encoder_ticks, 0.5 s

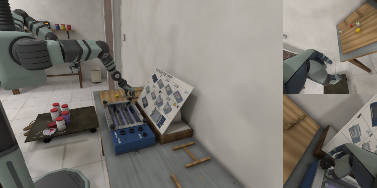R joints 93 1 38 60 58 8 23, 614 -186 893, 1 0 -100, 68 -73 1, 12, tips -1 23 102, 18 57 105, 5 38 53, -8 36 47. L joints 140 49 27 134 42 26 -21, 443 249 1041, 0 0 -100, -100 -1 0, 23, tips 13 -15 105, 13 -64 105, 5 -37 62, -8 -34 55. Torso joints 838. Base. Camera -109 -856 1376, 72 56 -42, 63 -78 4
3111,2063,2478,2734,2712,2141,2315,12,-1,23,102,18,57,105,5,38,53,-8,36,47,3646,2601,2354,3576,2522,2347,1807,23,13,-15,105,13,-64,105,5,-37,62,-8,-34,55,838,0,0,2048

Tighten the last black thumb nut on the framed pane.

3153,2085,2483,2798,2717,2148,2314,25,11,14,104,13,66,105,5,37,61,-8,34,54,3645,2601,2354,3574,2522,2347,1806,22,13,-15,105,13,-64,105,5,-37,62,-8,-34,55,838,0,0,2048
